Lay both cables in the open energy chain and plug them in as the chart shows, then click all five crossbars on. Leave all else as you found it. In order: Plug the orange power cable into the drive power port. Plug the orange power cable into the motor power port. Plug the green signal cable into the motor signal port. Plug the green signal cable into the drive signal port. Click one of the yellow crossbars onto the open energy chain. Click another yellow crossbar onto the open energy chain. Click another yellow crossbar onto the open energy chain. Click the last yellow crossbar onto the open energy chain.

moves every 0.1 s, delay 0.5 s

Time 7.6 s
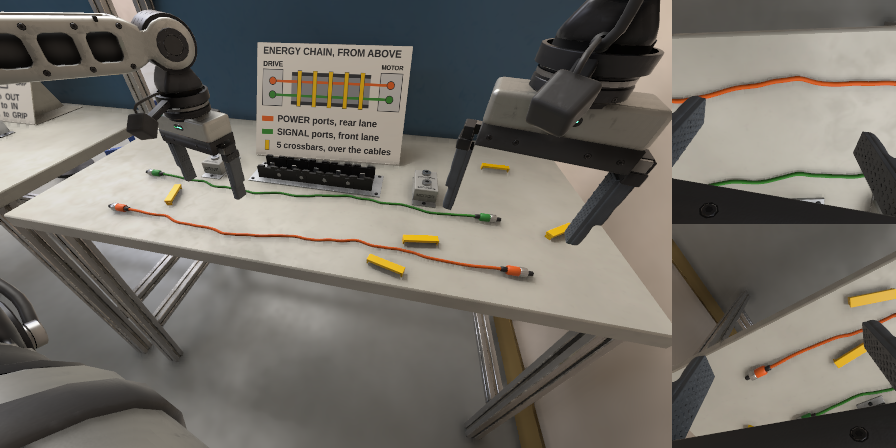C542 R546551308500600500412500547110e597518263 L445571355500600500411500546110e395513302 E528542

hold
R500498500 L500498500
R500492500e500492500 L500492500e500492500
R500484500e500483500 L500484500e500483500
R500477500e500478500 L500477500e500478500
R500473500e499476500 L500473500e500477500
R500474500e499476500 L500474500e500477500
R500477500e500477500 L500476500e500477500
R500479500e500478500 L500479500e500477500
R500478500e500478500 L500479500e500477500
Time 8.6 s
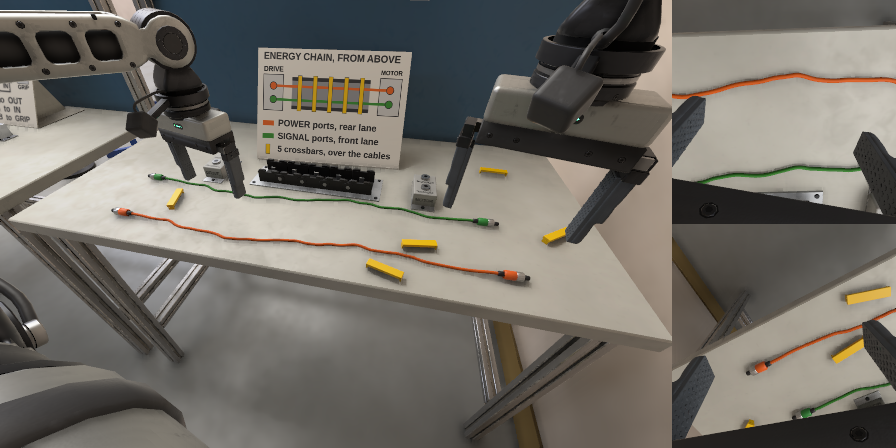C542 R546550308500600500412500547110e597518263 L445571355500600500411500546110e395513302 E528542

R500478500e500478500 L500478500e500478500
R500480500e500479500 L500479500e500479500
R500485500e501482500 L500485500e500481500
R500493500e501490500 L500493500e500488501
hold
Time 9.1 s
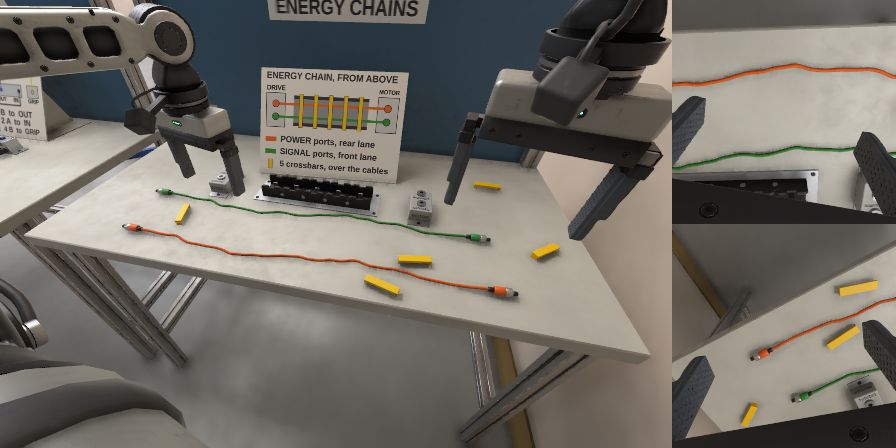C542 R546549308500600500412500547110e596518263 L445570355500600500411500546110e395512302 E528542

hold
R500499500
hold
hold
B500500504
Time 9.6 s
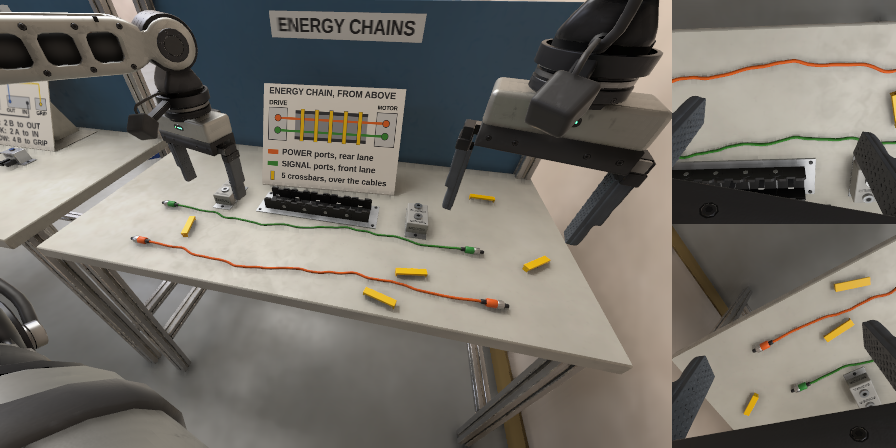C542 R546551308500600500412500547110e597519263 L445572355500600500411500546110e395513303 E528542

B500500511
B500500521
L499500500 B500500531
B500500540
L499500500 B500500548
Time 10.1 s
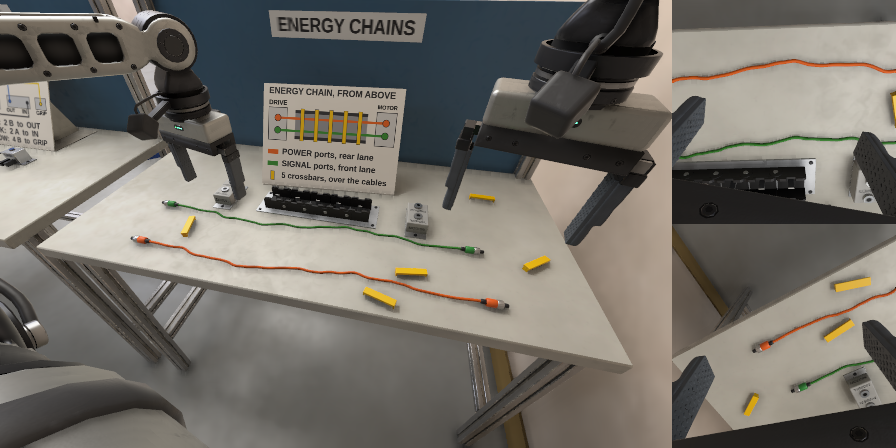C542 R546551308500600500412500547110e597519263 L445571355500600500411500546110e395513302 E528542

L499500500 B500500555
R499500500 B500500563
L499500499 B500500569
B500500574
B500500577
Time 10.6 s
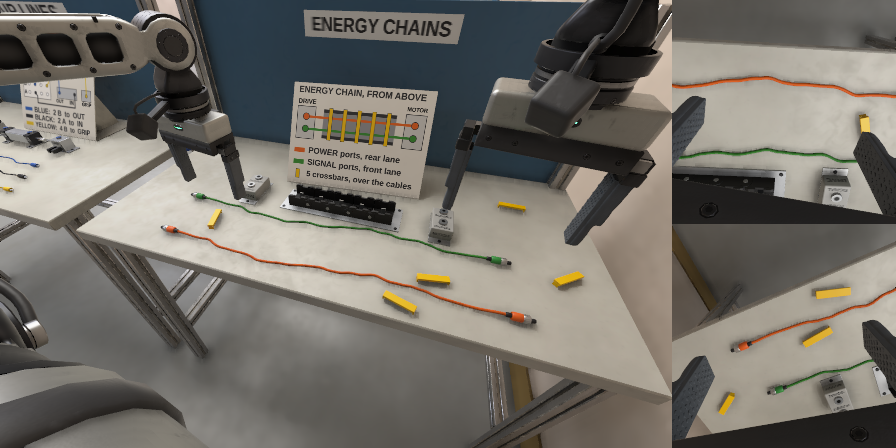C542 R546551308500600500412500547110e597519263 L445571355500600500411500546110e395513302 E528542

B500500580
R500499501 B500500582
B500500583
R499500500 B500500582
B500500581
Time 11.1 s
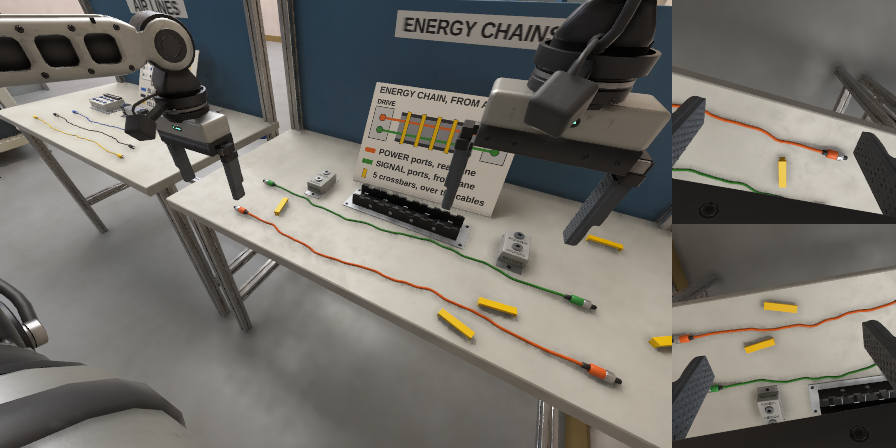C542 R545551308500600500412500547110e597519263 L445571354500600500411500546110e395514302 E528542

B500500578
B500500573
B500500568
B500500562
R501500500 B500500556
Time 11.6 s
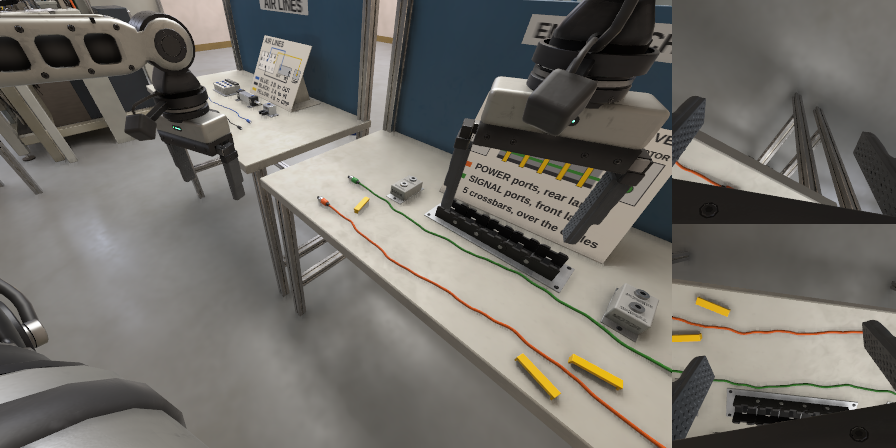C542 R545551309500600500412500547110e596519263 L445571354500600500411500546110e395514302 E528542

B500500548
R501500499 B500500539
L501500501 B500500530
B500500521
R501500500 B500500511
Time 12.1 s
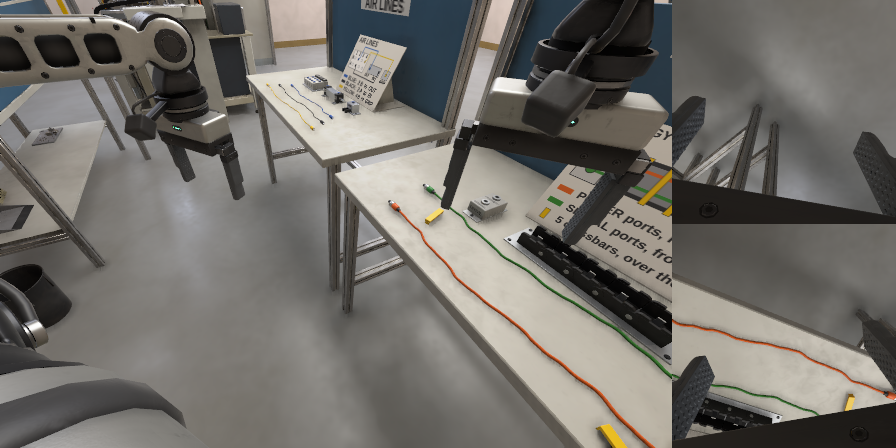C542 R545551309500600500412500547110e596519263 L445571354500600500411500546110e395514302 E528542

L501499500 B503500503
B511500501
B524500503
B537500505
B548500506
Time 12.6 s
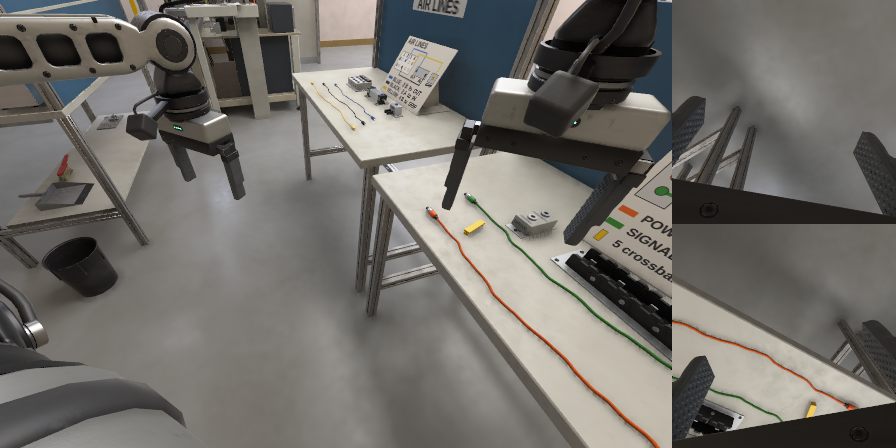C542 R546551308500600500412500547110e597519263 L445571355500600500411500546110e395513302 E528542

B556501507
B562501509
L500501501 B565501509
B565500509
B562500508
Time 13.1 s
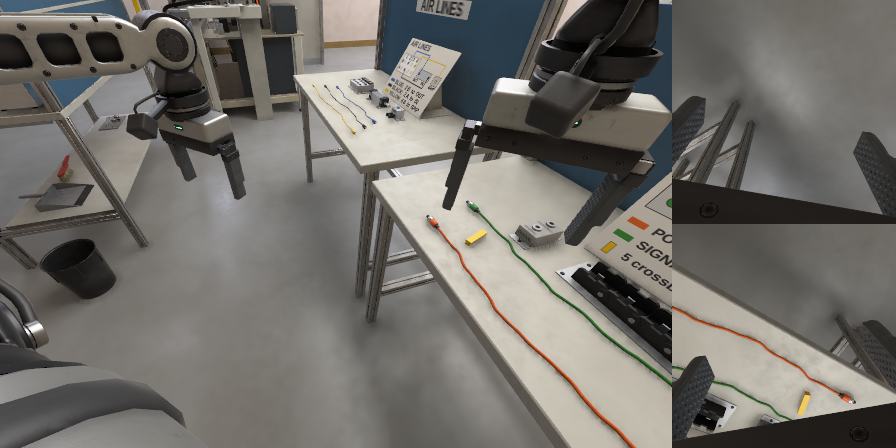C542 R546551308500600500412500547110e597519263 L445571355500600500411500546110e395513303 E528542

B557500507
B550500506
B540500506
B528500504
B516501502
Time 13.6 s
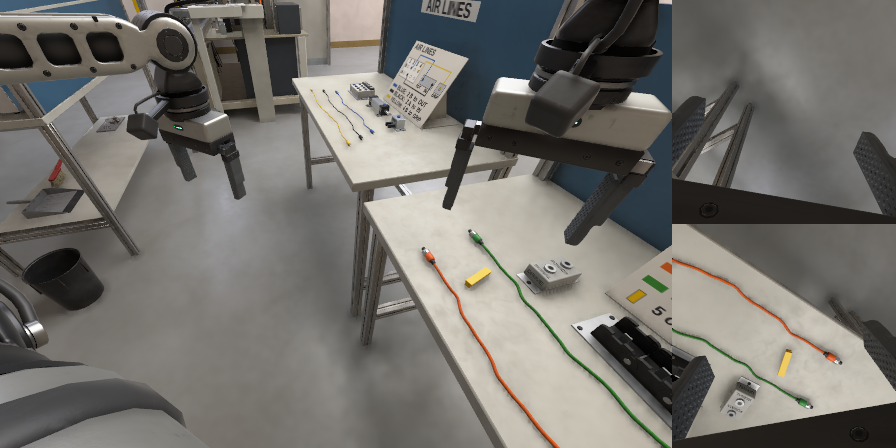C542 R546551308500600500412500547110e596519263 L445571355500600500411500546110e395513302 E528542

B505500499
B500500491
B500500480
B503500468
R502500501 L502501501 B504500457
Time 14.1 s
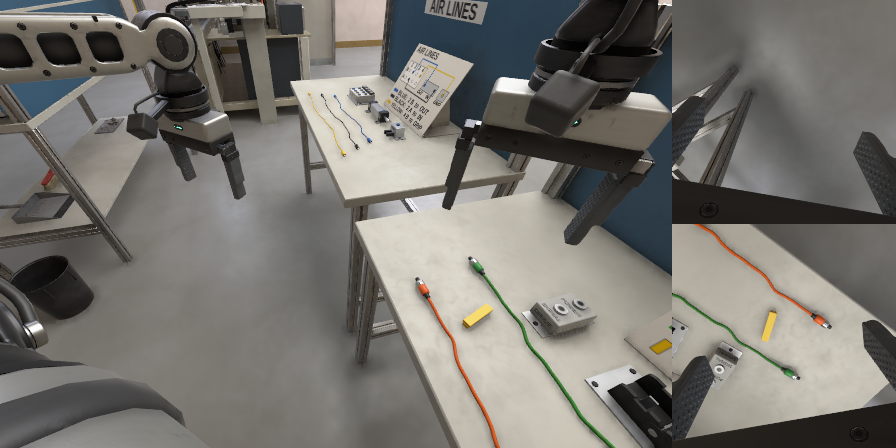C542 R546551308500600500412500547110e596519263 L445571355500600500411500546110e395513302 E528542

R502500500 B505500448
L501499500 B505500440
B506500433
L501500501 B506499427
B506499423
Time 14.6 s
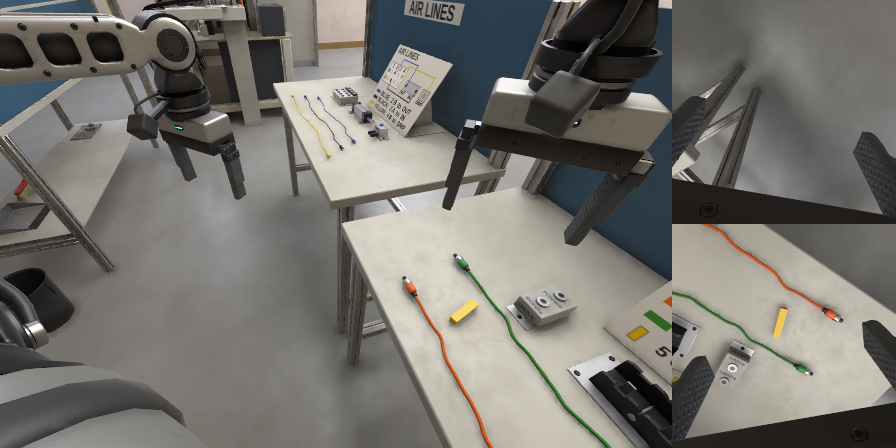C542 R546551308500600500412500547110e597519263 L445571355500600500411500546110e395513302 E528542

R501500499 B506499421
B506500420
B506500421
B506500424
B505500428
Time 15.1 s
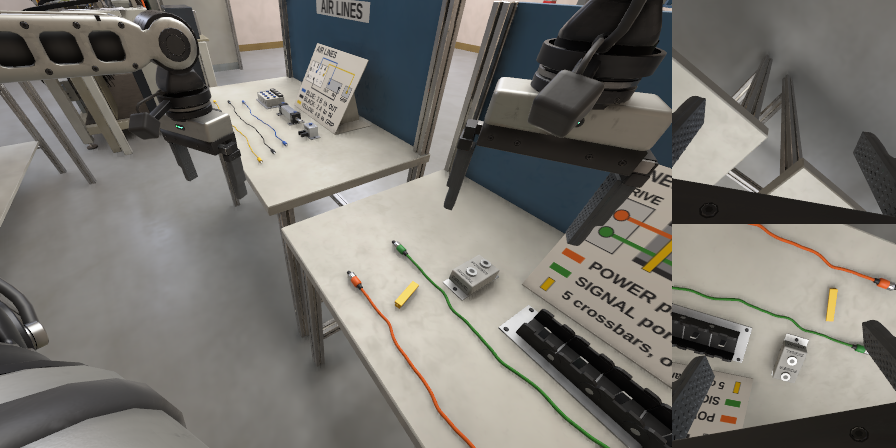C542 R546551308500600500412500547110e597519263 L446571355500600500411500546110e396512303 E528542

R500500500 B505499434
B505499442
B504500451
L499500500 B503500460
R498500500 L498500499 B502500471
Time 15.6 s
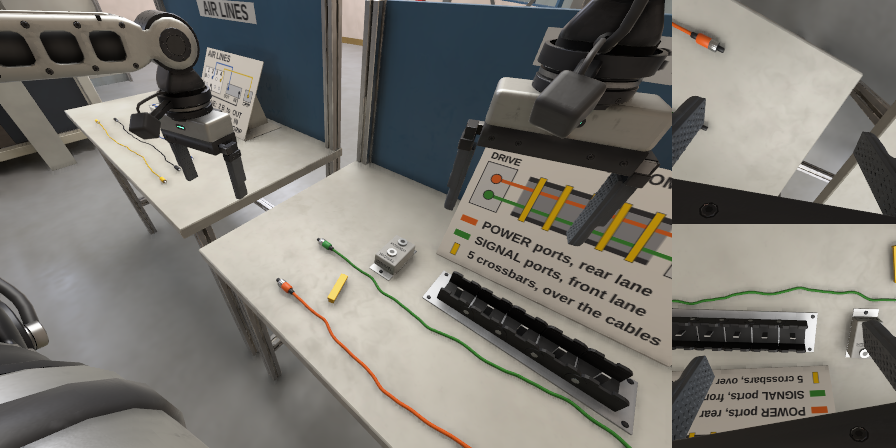C542 R546551308500600500412500547110e597519262 L446571355500600500411500546110e396512303 E528542

B501500482
hold
R499500501 L498500500
hold
L500500500
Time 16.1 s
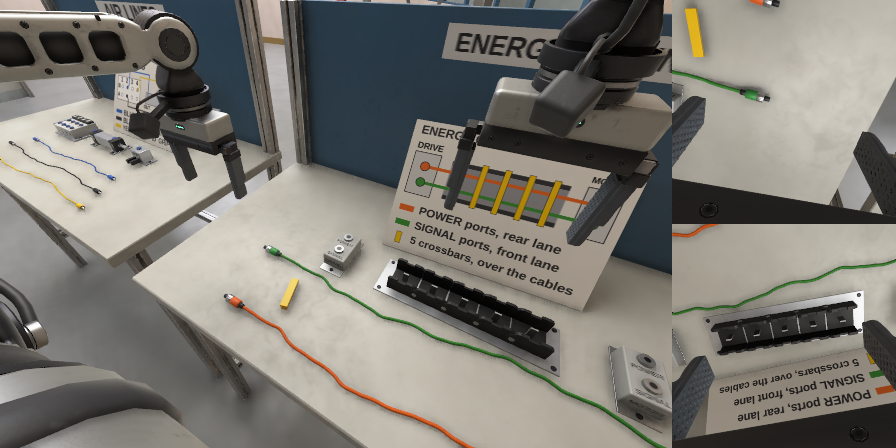C542 R546551308500600500412500547110e597519263 L445571355500600500411500546110e396512303 E528542

hold
hold
hold
hold
L499500503502500500500
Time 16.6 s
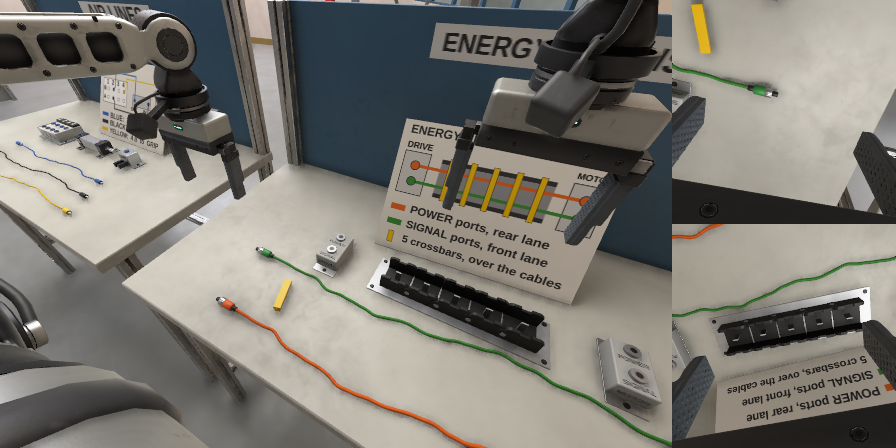C542 R546551309500600500412500547110e597519263 L445571355500600500411500546110e395513302 E528542

L498500510505501499500
L496500520509503498500e497502497
L493499530515504498500e496503496
L490497539520506498500e494505494
L488493546524508499500e492507492
L487488552528511500500e492508492
L486482555532513502500e491513492
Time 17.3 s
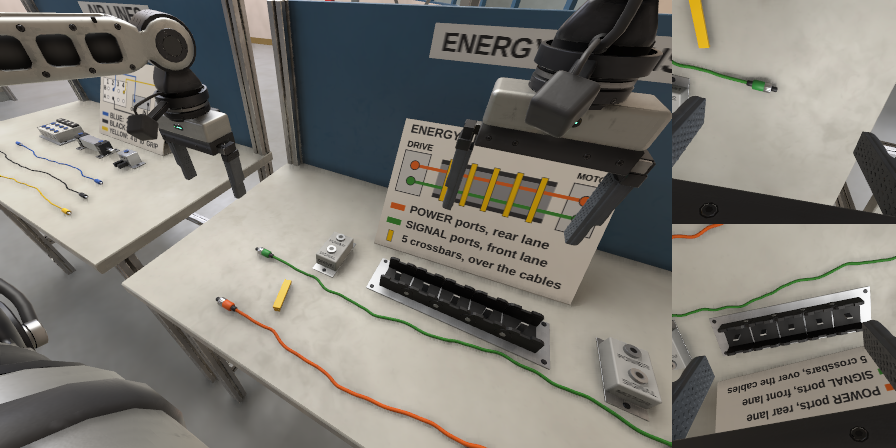C542 R546551309500600500412500547110e597519263 L445571358501600505412498547110e395514302 E528542

L486476555535516505500e491515492
L489470552536518508500e492516493
L494465548537520511500e493517494
L501463541538522515500e496518498
L509462532538523518500e497518499
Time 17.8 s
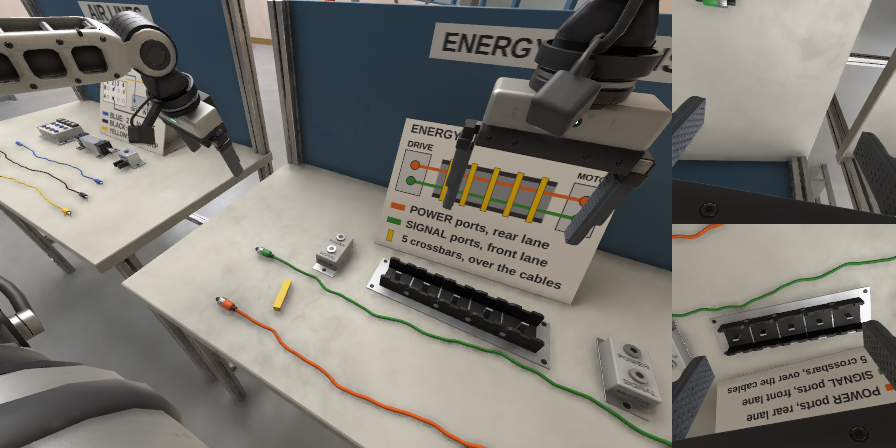C542 R546551309500600500412500547110e597519263 L439567381507589545420478555110e391517298 E528542

L516462522537524520500e498519501
L524464513536524522500e500517502
L530470504534524523500e501515504
L533477496532523523500e502514504
Re500500499 L535483491529521521500e503514505
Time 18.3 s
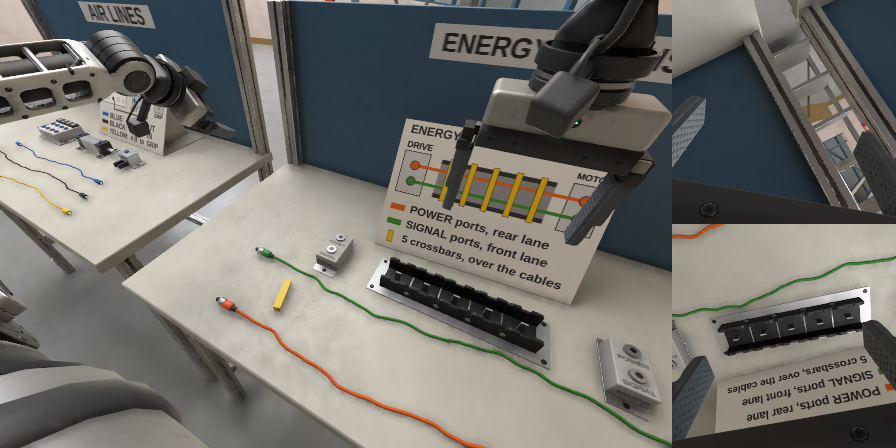C542 R546551309500600500412500547110e597519263 L435551405518546587450429549110e388526296 E528542

L535489487526520520500e503513506
L533492486523518518500e504510507
L528498486518515515500e503507507
L522499488514511511500e503504505
L515501490509508507500
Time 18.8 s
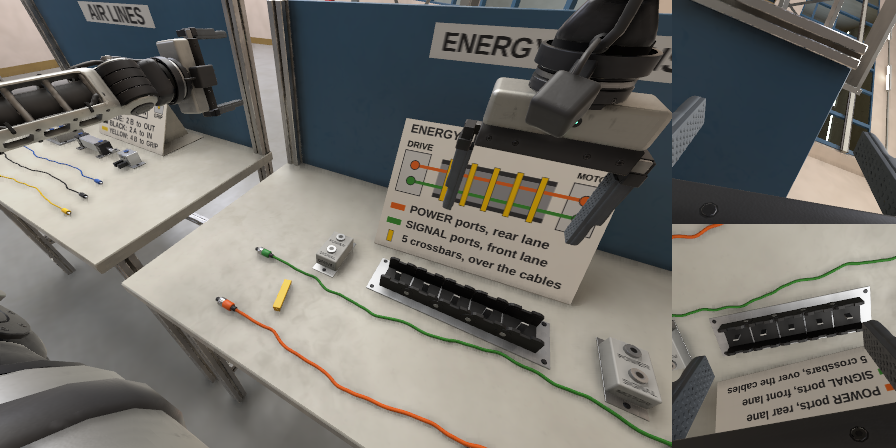C542 R546551309500600500412500547110e597519263 L449535408548504588500400504110e388534297 E528542

L508501494505505504500
hold
hold
hold
L501500499501500501500
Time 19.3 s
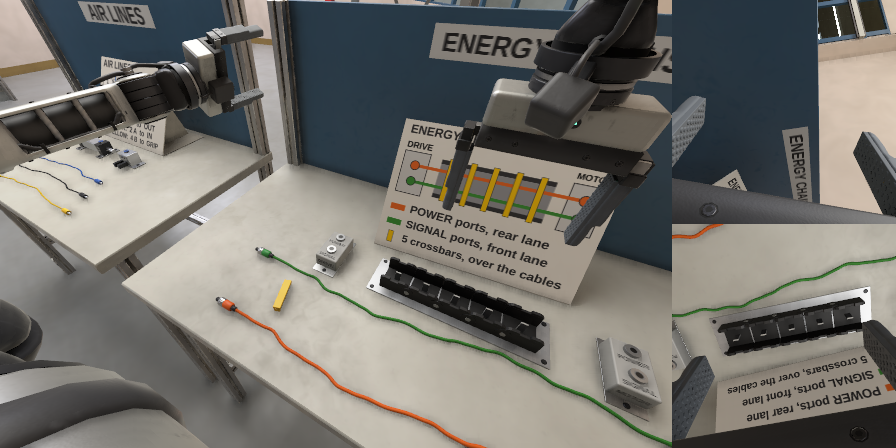C542 R546551309500600500412500547110e597519263 L464532402571493570523409467110e390537300 E528542

L506500496504503503500
L514502490508507507500
L522506483513512511500
L530510475518518516500e505505507
L535517468523523520500e507502510
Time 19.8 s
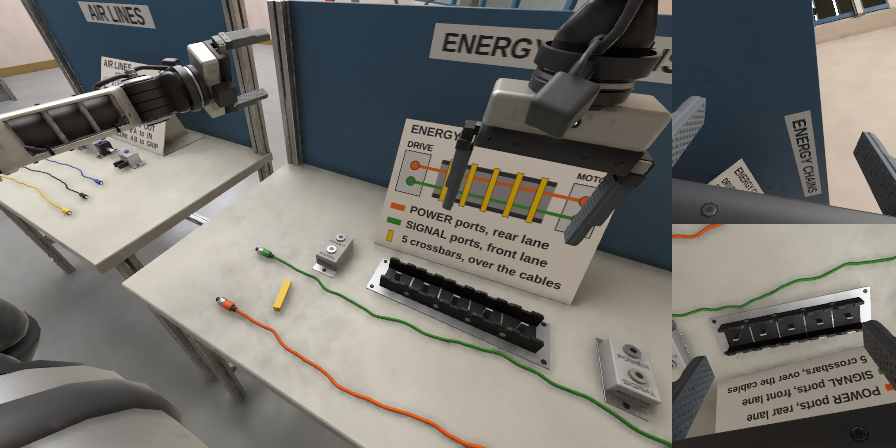C542 R546551309500600500412500547110e597519263 L466533401573492568525410463110e390537300 E528542

L536523461526527523500e509500512
L534531455528530525500e510501512
L528538453528532526500e511501513
L518543454527534527500e512498514
L507544458525534526500e512494514
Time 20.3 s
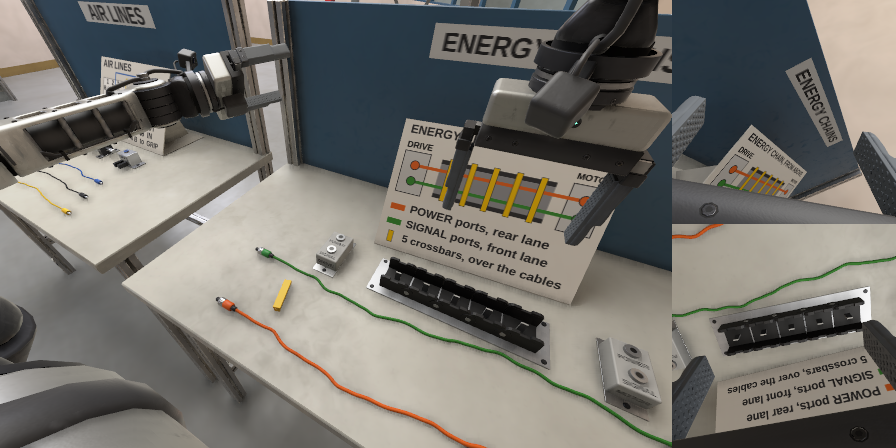C542 R546551309500600500412500547110e597519263 L479537390589497545530432434110e393539303 E528542

L497542464521532525500e512494513
L489537471517529523500e511493512
L485530479513524519500e509494509
L486521487509518514500e507495507
L490513492506512510500e505495505
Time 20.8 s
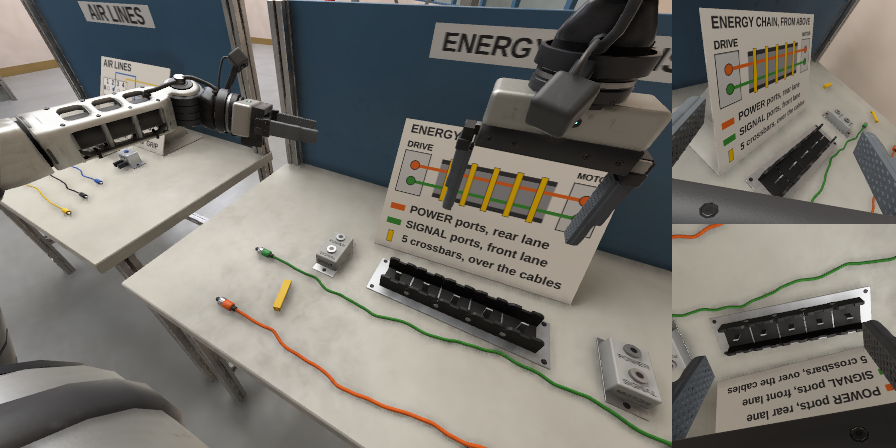C542 R546551309500600500412500547110e597519263 L491557366594532494499484401110e398538310 E528542

L494506497e502498502
L498501499
hold
hold
R502501499500501501500
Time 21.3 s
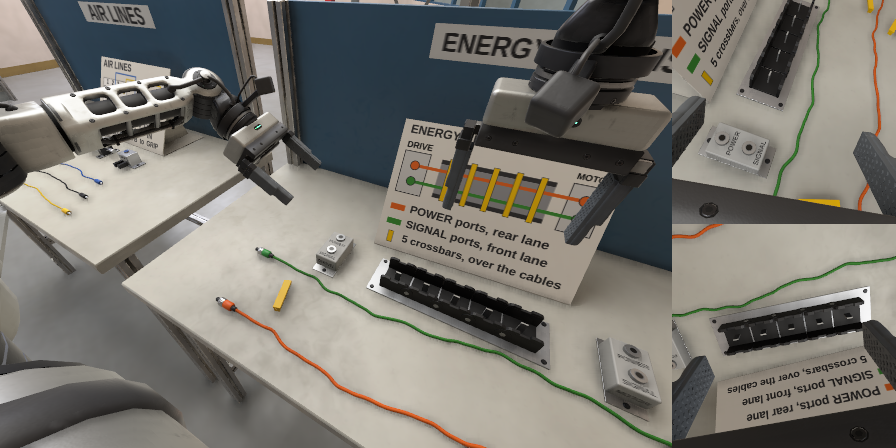C542 R546551309500600500412500547110e597519263 L485571356572563471463500407110e403535314 E528542

R510504496498507505500e512497489
R521508492496514510500e524494476
R531512489495521515500e534503465
R538514486494526519500e538517458
R541515486493528521500
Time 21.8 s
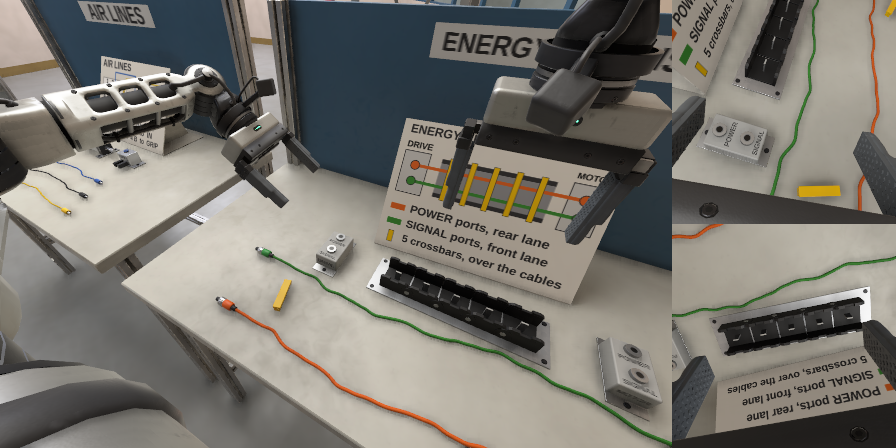C542 R546551308500600500412500547110e597519263 L484571356571564471462500408110e403535314 E528542

R542515487493529520500
R541515487493530519500
R541514487493531519500
R542514489494531518500
R543514490494531518500
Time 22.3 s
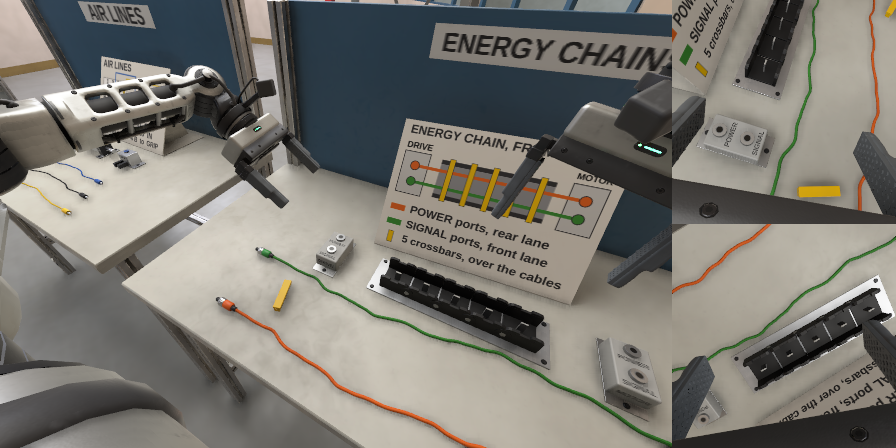C542 R562557303470595496439484578110e614524245 L484571356571564471462500408110e402535314 E528542

R542514490494531517500
R542513490494531516500
R539512492495529514500
R535511493496526512500
R528508494497521510500
